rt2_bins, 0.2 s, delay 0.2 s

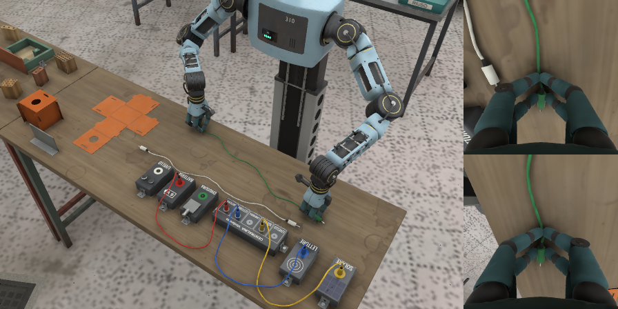R 364 -199 14, 1 3 -100, 99 -15 1, 0, tips 18 -4 131, 19 10 131, -19 12 130, -19 -12 130. L 487 377 15, 0 -3 -100, -98 20 0, 0, tips 19 5 132, 19 -8 132, -19 -10 130, -19 14 130. Base. Camera 1353 664 1194, -57 -40 -72, -58 82 0

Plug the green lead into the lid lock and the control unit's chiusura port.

0 130 128 140 128 128 128 255 128 128 128 128 128 128 128 128 128 128 128 128 129 128 140 128 128 128 255 128 128 128 128 128 128 128 128 128 128 128 128 128 128 128
